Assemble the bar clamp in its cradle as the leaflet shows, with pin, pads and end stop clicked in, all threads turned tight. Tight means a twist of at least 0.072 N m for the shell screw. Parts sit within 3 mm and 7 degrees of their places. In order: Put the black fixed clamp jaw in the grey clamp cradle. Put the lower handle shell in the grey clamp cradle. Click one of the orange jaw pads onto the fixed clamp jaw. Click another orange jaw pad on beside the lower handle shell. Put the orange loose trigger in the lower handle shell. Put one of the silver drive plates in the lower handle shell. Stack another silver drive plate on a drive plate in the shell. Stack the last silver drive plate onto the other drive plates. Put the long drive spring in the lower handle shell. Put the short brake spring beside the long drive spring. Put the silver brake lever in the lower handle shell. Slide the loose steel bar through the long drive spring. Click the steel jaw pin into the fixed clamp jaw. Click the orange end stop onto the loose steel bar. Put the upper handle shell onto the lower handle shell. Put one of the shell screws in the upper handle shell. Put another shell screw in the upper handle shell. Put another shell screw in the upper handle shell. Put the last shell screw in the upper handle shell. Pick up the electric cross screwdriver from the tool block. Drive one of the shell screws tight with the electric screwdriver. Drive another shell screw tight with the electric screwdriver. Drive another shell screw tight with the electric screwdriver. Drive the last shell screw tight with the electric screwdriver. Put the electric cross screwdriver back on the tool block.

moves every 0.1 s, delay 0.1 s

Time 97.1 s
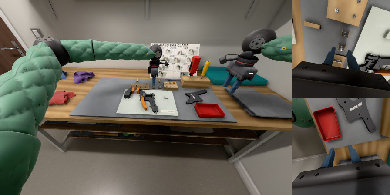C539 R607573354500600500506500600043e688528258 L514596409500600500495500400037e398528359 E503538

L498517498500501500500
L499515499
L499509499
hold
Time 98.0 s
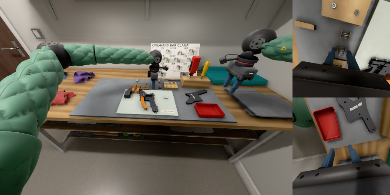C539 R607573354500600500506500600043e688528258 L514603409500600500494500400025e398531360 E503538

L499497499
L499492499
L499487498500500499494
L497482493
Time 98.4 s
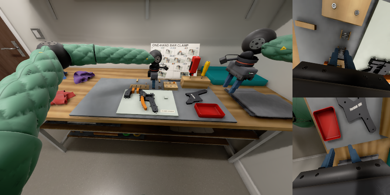C539 R607573354500600500506500600043e688528258 L514603408500600500494500400019e398531360 E503538

L494480486e497491497
L489483472
L484488459
L481491450
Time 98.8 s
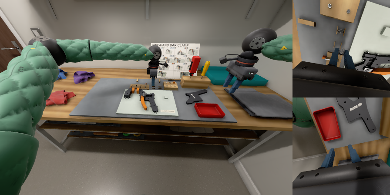C539 R607573354500600500506500600043e688528258 L512596403500600500494500400019e394526357 E503538

L480492448e477494489
L482494452
L484497458
L489505471
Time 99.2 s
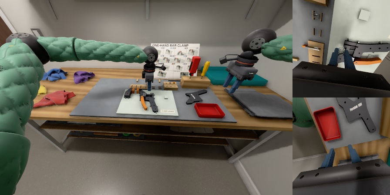C539 R607573354500600500506500600043e688528258 L505593383501600501494501400019e382523352 E503538

L494511485
L498510495
hold
hold
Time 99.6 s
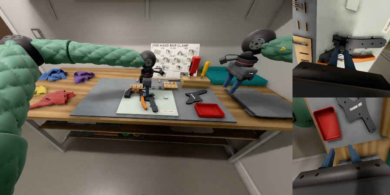C539 R607573354500600500506500600043e688528258 L502596376500600500494500400019e379525351 E503538

hold
hold
hold
hold
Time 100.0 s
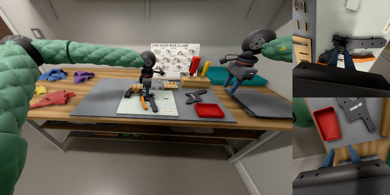C539 R607573354500600500506500600043e688528258 L502596376500600500494500400019e379525351 E503538

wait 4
L499499499
L499500500500499500500
L499502500
L498502499
L498502499
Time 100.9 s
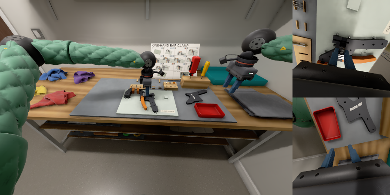C539 R607573354500600500506500600043e688528258 L502597376500600500495500400019e379525351 E503538

L499501499
L500501499
L499501499
L499502499
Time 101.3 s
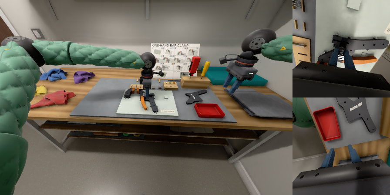C539 R607573354500600500506500600043e688528258 L502598376500600500495500400019e379526351 E503538

L499503499
L499499499
hold
hold
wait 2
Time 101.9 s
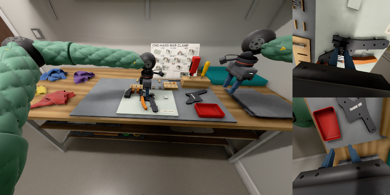C539 R607573354500600500506500600043e688528258 L502598376500600500495500400019e379526351 E503538

L499498499
hold
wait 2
L498499499
hold
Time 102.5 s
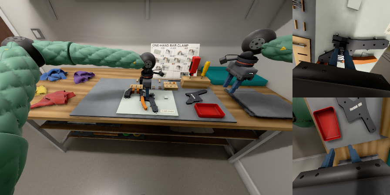C539 R607573354500600500506500600043e688528258 L502598376500600500495500400019e379526351 E503538

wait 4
L499500499
L499501499
hold
hold
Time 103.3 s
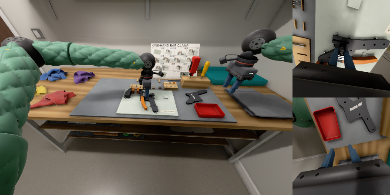C539 R607573354500600500506500600043e688528258 L501599376500600500495500400019e378526351 E503538

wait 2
L500499499
L500498499
hold
L498498499
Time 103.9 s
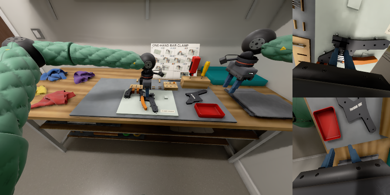C539 R607573354500600500506500600043e688528258 L502599376500600500495500400019e379526351 E503538

hold
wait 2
L500499498
L500499499
hold
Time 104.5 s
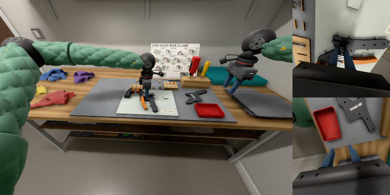C539 R607573354500600500506500600043e688528258 L501599376500600500495500400019e378526351 E503538

hold
L499498500
hold
hold
